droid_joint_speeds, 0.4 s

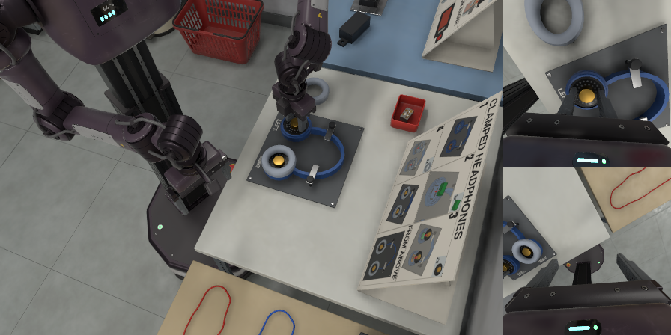R joints -8 0 -22 117 -10 -110 31, 368 -80 179, 0 0 -100, 0 -100 0, 110. L joints 28 60 -73 108 -57 -37 32, 295 245 40, 0 0 -100, 100 1 0, 38. Torso joints 944. Base. Camera 877 -220 1070, -46 24 -85, 64 75 -14

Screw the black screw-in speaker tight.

[0.00, 0.00, 0.00, 0.00, 0.00, 0.00, 0.00, 0.00, 0.00, 0.00, 0.00, 0.00, 0.00, 0.00, 0.01, 1.00, 0.000, 0.000, 0.000, 0.000]
